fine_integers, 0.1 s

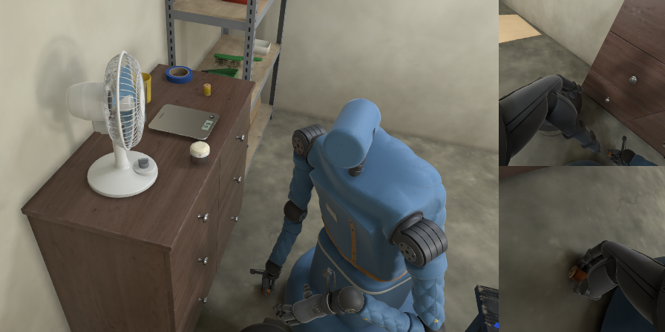R 282 -250 26, 23 30 -93, -55 -75 -38, 27, tips 18 30 123, 26 75 125, 6 73 125, -15 75 121. L 449 84 543, -16 -74 -65, -94 -7 32, 96, tips 17 13 122, 29 -106 123, 6 -107 125, -18 -107 121. Camera 1028 628 1722, -43 -64 -64, -86 51 7
28181,-25034,2595,-26298,8639,-1722,2734,1843,3018,12296,2607,7485,12482,560,7317,12451,-1512,7534,12142,44864,8366,54336,18101,-14540,4756,9600,1684,1262,12196,2906,-10595,12350,560,-10687,12460,-1800,-10704,12098

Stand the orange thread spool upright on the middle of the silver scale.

28403,-24822,2548,-26198,8588,-1772,1725,2043,4221,11994,2603,7550,12508,560,7278,12454,-1546,7512,12139,44868,8349,54333,18106,-14539,4749,9600,1683,1261,12197,2905,-10594,12350,560,-10686,12460,-1800,-10704,12098
